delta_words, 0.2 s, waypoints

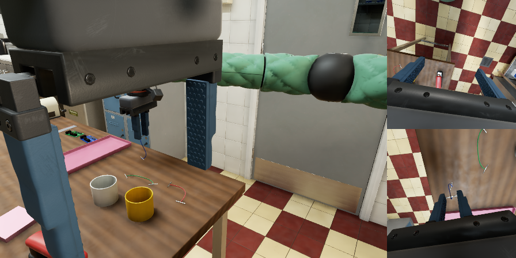R -159 302 727, 0 100 -1, -49 0 -87, 25. L -32 102 153, 0 100 0, -60 0 -80, 110. Camera 1210, 0 37 93, 100 1 0

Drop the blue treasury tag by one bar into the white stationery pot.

R left 5 up 41 near 1 tipaway 0 close 2 L right 0 tipaway 0
